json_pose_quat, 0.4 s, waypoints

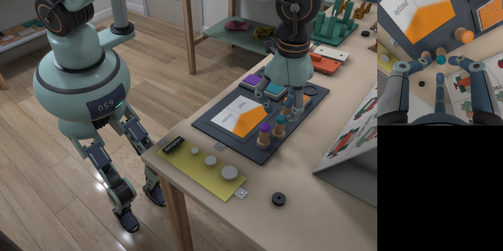R 586 167 92, 0 0 -100, 85 52 0, 39, tips 0 -27 147, 24 14 147, -24 14 147. Base. Camera 822 -320 541, -55 47 -69, 70 70 -9
{"arm": {"position": [0.586, 0.167, 0.092], "rotation": [0.002, -0.489, -0.872, -0.001], "gripper": 0.039, "thumb": [0.000, -0.027, 0.147], "index": [0.024, 0.014, 0.147], "middle": [-0.024, 0.014, 0.147]}, "base": [0.000, 0.000, 0.000]}

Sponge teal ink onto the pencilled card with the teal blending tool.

{"arm": {"position": [0.587, 0.168, 0.047], "rotation": [0.000, -0.489, -0.872, 0.000], "middle": [-0.023, 0.014, 0.147]}}
